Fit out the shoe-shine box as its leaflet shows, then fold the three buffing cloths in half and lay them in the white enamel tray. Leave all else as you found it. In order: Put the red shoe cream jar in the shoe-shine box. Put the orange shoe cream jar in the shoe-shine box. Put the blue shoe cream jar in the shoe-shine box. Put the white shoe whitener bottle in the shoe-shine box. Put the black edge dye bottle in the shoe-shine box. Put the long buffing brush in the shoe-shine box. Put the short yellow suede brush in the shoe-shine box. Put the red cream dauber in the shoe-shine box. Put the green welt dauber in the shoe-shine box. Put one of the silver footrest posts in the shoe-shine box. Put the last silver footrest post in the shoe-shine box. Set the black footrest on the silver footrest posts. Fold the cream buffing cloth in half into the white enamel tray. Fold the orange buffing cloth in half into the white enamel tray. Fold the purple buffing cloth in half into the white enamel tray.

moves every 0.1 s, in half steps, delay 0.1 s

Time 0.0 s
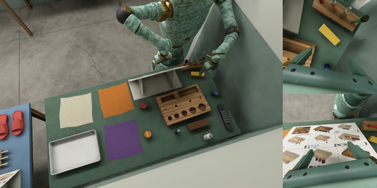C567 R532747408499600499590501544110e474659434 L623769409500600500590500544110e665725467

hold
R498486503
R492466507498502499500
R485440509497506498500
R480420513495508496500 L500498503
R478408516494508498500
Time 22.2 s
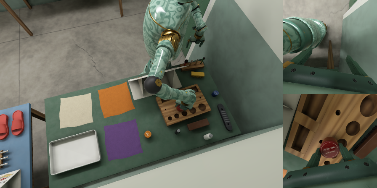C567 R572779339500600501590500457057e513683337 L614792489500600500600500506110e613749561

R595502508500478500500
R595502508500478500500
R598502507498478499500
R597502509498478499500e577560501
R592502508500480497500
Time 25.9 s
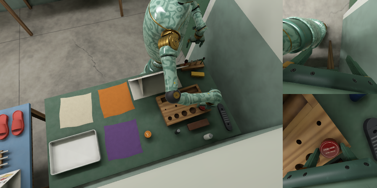C567 R614788342500600500599500487068e544716337 L614792489500600500600500506110e613749561

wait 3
R498496499
R498480499
R497458500
R490442497
R476440492500502500503
R451458482502504501500
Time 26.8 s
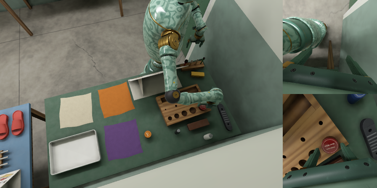C567 R613781342500600500599500487068e542712335 L614792489500600500600500506110e613749561

R425482473502506501500
R412496467502508501500
R410498466500508500504
R410498466500508500500
R409498468500508500500
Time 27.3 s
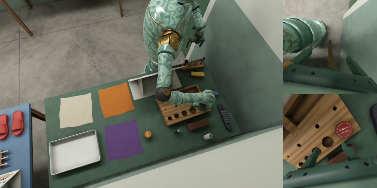C567 R595776335500600500598500482075e526699334 L614792489500600500600500506110e613749561

R410498466502508501500
R408498465502508501503
R410498466500508500500
R409498468500508500500
R410498466500508500500
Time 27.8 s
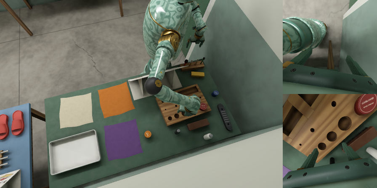C567 R572775326500600500597500476078e512681337 L614792489500600500600500506110e613749561

R411500462500508500500e465462523
R413502459500508500500
R416506455499508502503
R417510454499508502500
R418510452500508500500
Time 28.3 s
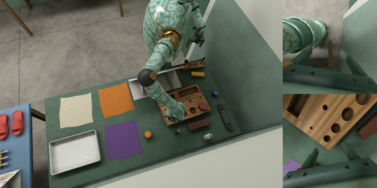C567 R549776315500600500595500469081e504672343 L614792489500600500600500506110e613749561

R417508451500510500500
R417508451499510502500
R418510452499508502500
R418510452499508502500
R418510452500508500500
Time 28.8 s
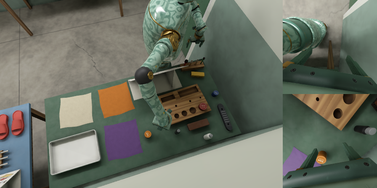C567 R528779302500600500592500461081e500672344 L614792489500600500600500506110e613749561

R418510452500508500500
R435506460499508502500e493526500
R454504472
R475502486
hold
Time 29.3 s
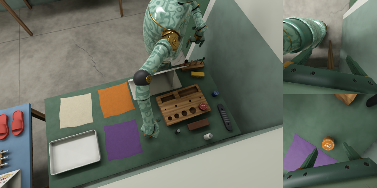C567 R510781291500600500589500455081e498678344 L614792489500600500600500506110e613749561

hold
hold
R499508502500502500497
R496518502500502500492
R496528502
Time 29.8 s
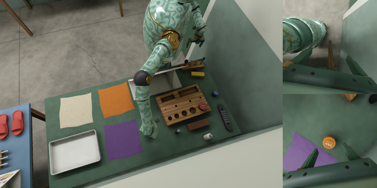C567 R509782291500600500589500455073e499679344 L614792489500600500600500506110e613749561

R496534502500500500495
R498538503
R498538503
R499530502
R500520500
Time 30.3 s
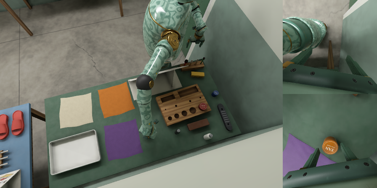C567 R508791291500600501589500455068e502684341 L614792489500600500600500506110e613749561

R497510500
hold
hold
hold
R500498500498500499492
hold
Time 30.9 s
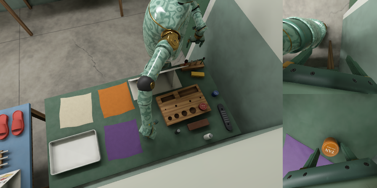C567 R508793291500600500589500455068e503686341 L614792489500600500600500506110e613749561

hold
R500500500500500500492
hold
R499500502502500501492
hold
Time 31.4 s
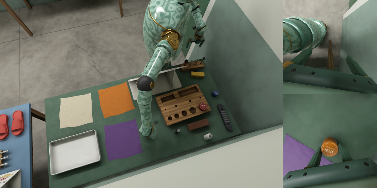C567 R508793291501600500589499455049e502686341 L614792489500600500600500506110e613749561

hold
R500500500
R500500500500500500492
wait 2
R500478500
R502454501
R504432505
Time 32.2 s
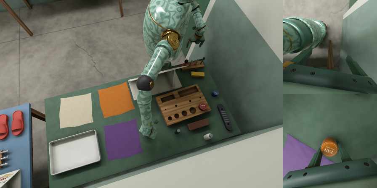C567 R508791291500600500589500455049e502685341 L614792489500600500600500506110e613749561

R514426511
R538446526500496500500
R564474542500490500500
R579492551501488498500
R583496553501488498500e504484501
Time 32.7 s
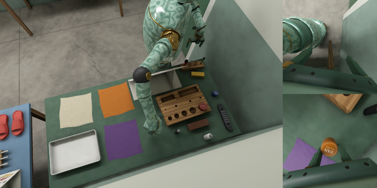C567 R517778298500600499591500459049e498673345 L614792489500600500600500506110e613749561

R581498555501490498500
R584498555501488498500
R584500555500488500500
R584498555500488500500
R584498555501488498500
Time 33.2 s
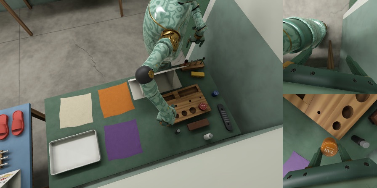C567 R539778312500600499595500468049e501670344 L614792489500600500600500506110e613749561

R584498552501488498500
R587502544502490501500
R591504539502492501500
R592506535501492498500
R593504534500490497500
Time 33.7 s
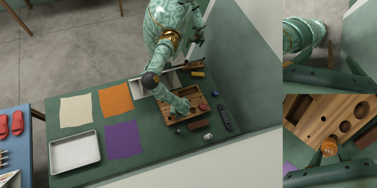C567 R561778324499600500597501477049e508675340 L614792489500600500600500506110e613749561

R593504534500490500500
R593504534500492500500
R594506532500492500500
R590504531498492499500
R573504526498492499500
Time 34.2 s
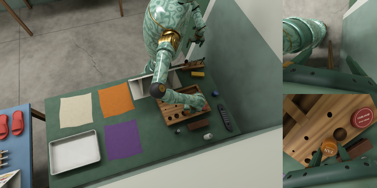C567 R585780333500600500599500485049e519692335 L614792489500600500600500506110e613749561

R551502519
R525500510
R508498503
hold
hold
R500500500
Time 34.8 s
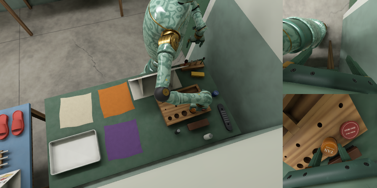C567 R594780336500600499599500487049e526702334 L614792489500600500600500506110e613749561

R501504498
R502508497
R502510497
R502510497
R501510498
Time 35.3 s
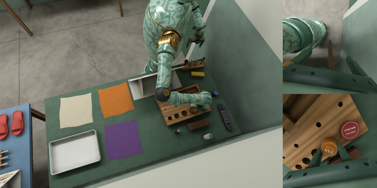C567 R595782335500600499599500487049e527703334 L614792489500600500600500506110e613749561

R500510500
R499510502
R499510502
R498512499
R498512499
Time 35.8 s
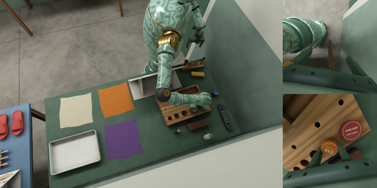C567 R595785335500600499599500487049e527704334 L614792489500600500600500506110e613749561

R499512502
R499510502
R500510500
R500510500
R500508500
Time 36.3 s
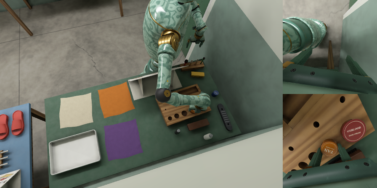C567 R595788335500600499599500487049e528706334 L614792489500600500600500506110e613749561

R499508502
R500500500
hold
hold
hold
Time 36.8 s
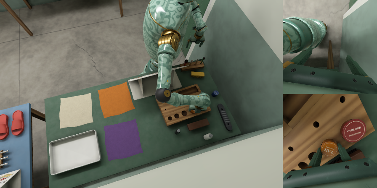C567 R595788335500600499599500487049e528706334 L614792489500600500600500506110e613749561

hold
hold
R500500500500500500511
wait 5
R499498502
R499484502
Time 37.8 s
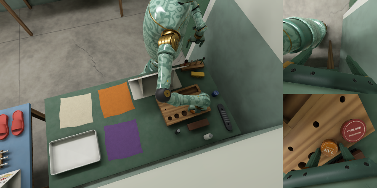C567 R595788335500600499599500487060e528706334 L614792489500600500600500506110e613749561

R500464500
R506444505500498500500
R514438511502496501503
R538454526502492501500
R560480541500488500500
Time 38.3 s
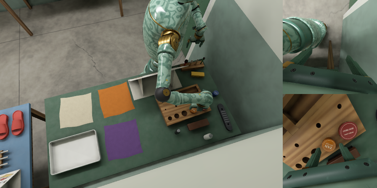C567 R596778336500600500599500489063e527702334 L614792489500600500600500506110e613749561

R572498550500484500500
R575502550500484500505
R575500550500484500500
R575500553500484500500
R575500553500484500500
